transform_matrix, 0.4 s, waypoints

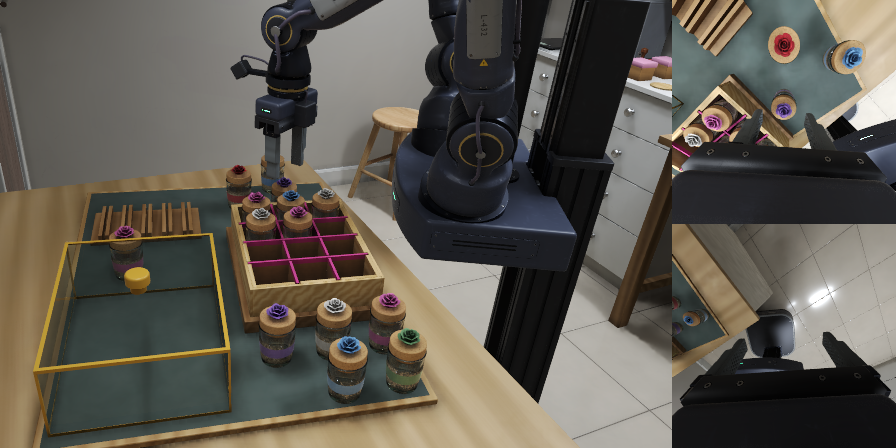R 414 -165 1124, 0 0 -100, 0 -100 0, 110. L 379 229 975, 0 0 -100, -45 -89 0, 60. Base. Camera 266 1158 1384, 2 -87 -48, -100 -6 7
right matrix: 1.000 -0.001 -0.002 0.414 -0.001 -1.000 0.000 -0.165 -0.002 0.000 -1.000 1.124; gripper: 0.110
left matrix: 0.891 -0.454 0.000 0.379 -0.454 -0.891 0.004 0.229 -0.002 -0.003 -1.000 0.975; gripper: 0.060
base: 0.000 0.000 0.000

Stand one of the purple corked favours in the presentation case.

right matrix: 1.000 -0.001 -0.001 0.414 -0.001 -1.000 0.000 -0.165 -0.001 0.000 -1.000 1.124
left matrix: 0.891 -0.455 0.000 0.379 -0.455 -0.891 0.002 0.229 -0.001 -0.001 -1.000 0.945
